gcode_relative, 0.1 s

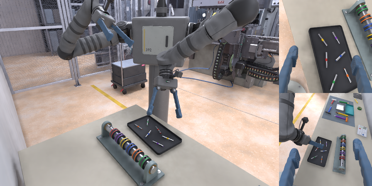R 417 -83 374, 39 74 -55, 92 -25 31, 124. L 470 128 81, 62 13 -77, 48 -85 24, 124. Camera 1095 233 480, -85 -30 -43, -32 95 -1

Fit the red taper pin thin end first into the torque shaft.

T2 G91 G1 X4.2 Y-0.4 Z-4.1 A-0.9 B4.0 C0.3 S84.0
